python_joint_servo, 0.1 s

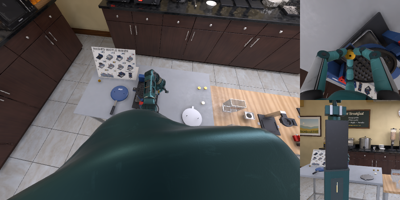R joints 20 28 67 -39 -88 -99, 496 -221 133, 1 0 -100, 19 98 0, 20, tips 0 -18 151, 16 9 151, -16 9 151. Torso joints 829. Base. Camera 87 -18 902, 41 -13 -90, -30 -95 0
arm.servo_j([0.341, 0.483, 1.169, -0.686, -1.528, -1.732])
arm.gripper.move(0.020)
arm.move_thumb(0.000, -0.018, 0.151)
arm.move_index(0.016, 0.009, 0.151)
arm.move_middle(-0.016, 0.009, 0.151)
torso.move(0.829)
base.move(0.000, 0.000, 0.000)

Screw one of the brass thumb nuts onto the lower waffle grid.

arm.servo_j([0.351, 0.623, 0.922, -0.652, -1.754, -1.296])
arm.gripper.move(0.023)
arm.move_thumb(0.000, 0.012, 0.131)
arm.move_index(-0.021, -0.012, 0.120)
arm.move_middle(0.021, -0.013, 0.120)
base.move(0.000, 0.000, 0.001)
